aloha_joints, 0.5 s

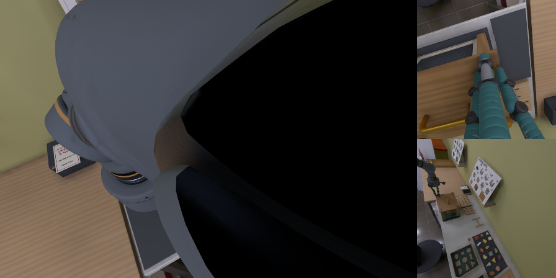R joints -96 71 27 101 -16 61 163, 373 314 212, 0 0 -100, -45 89 0, 25. Torso joints 857. Base. Camera 192 273 670, 53 -19 -82, -46 -89 -9
[-1.683, 1.236, 0.478, 1.756, -0.288, 1.068, 2.837, 0.20, 0.857, 0.000, 0.000, 0.000]

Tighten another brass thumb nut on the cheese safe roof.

[-1.683, 1.233, 0.478, 1.756, -0.287, 1.068, 2.837, 0.32, 0.857, 0.000, 0.000, 0.000]
